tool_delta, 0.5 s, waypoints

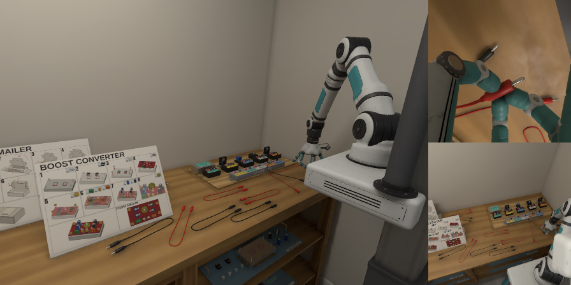R 543 478 1203, 1 100 1, -70 1 -72, 11, tips 0 -13 133, 107 -35 135, 8 12 133, -8 11 132, -103 -33 138. Base. Camera 570, 1 28 96, 100 -4 0

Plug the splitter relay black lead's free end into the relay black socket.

R480403540501500476489t500503498i500500500m499498499r501498499l500500500 B500500500
